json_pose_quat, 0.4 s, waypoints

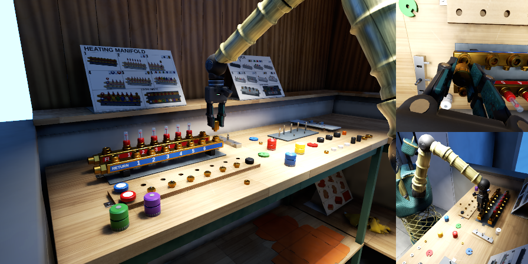R 538 -677 1019, -1 1 -100, 92 39 -1, 29. Base. Camera 555 281 1218, 6 -97 -25, -100 -6 0
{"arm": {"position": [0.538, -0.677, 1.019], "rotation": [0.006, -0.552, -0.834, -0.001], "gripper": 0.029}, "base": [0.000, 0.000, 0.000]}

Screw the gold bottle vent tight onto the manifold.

{"arm": {"position": [0.591, -0.735, 1.008], "rotation": [0.002, -0.552, -0.834, 0.000], "gripper": 0.000}}
